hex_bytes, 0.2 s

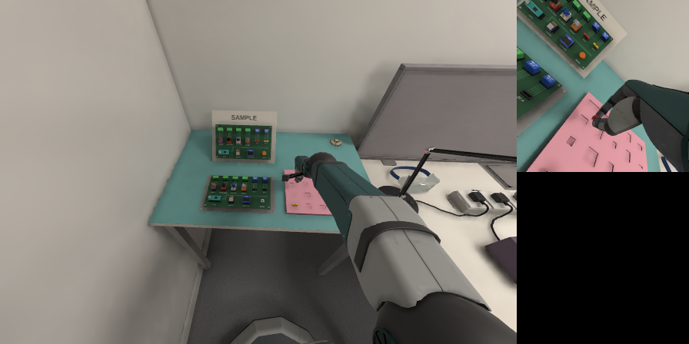R 150 537 432, 1 100 6, 3 -6 100, 0, tips 15 37 124, 17 54 125, 6 45 64. Base. Head 83 49. Camera 605, 0 76 65, 100 0 0

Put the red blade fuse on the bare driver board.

800800800800800800FFF8008008008008008008008008005347FF805800800
